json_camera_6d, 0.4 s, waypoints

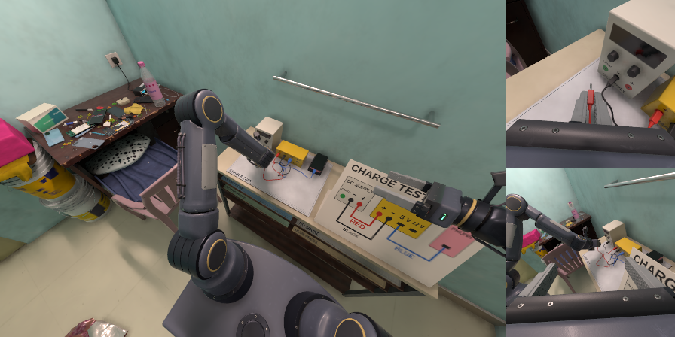R 341 37 428, -65 -40 65, 76 -27 59, 110. L 13 -86 873, -13 -19 97, 99 -13 11, 10. Base. Camera 1435, 0 -61 -79
{"right": {"position": [0.341, 0.037, 0.428], "rotation": [0.054, -0.876, -0.479, 0.761, -0.274, 0.588], "gripper": 0.110}, "left": {"position": [0.013, -0.086, 0.873], "rotation": [-0.103, -0.973, -0.206, 0.986, -0.127, 0.105], "gripper": 0.010}, "base": [0.000, 0.000, 0.000]}

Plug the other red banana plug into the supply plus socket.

{"right": {"position": [0.341, 0.037, 0.428], "rotation": [0.053, -0.876, -0.480, 0.762, -0.275, 0.586], "gripper": 0.110}, "left": {"position": [0.035, -0.089, 0.872], "rotation": [0.199, -0.955, -0.219, 0.954, 0.240, -0.181], "gripper": 0.000}, "base": [0.000, 0.000, 0.000]}
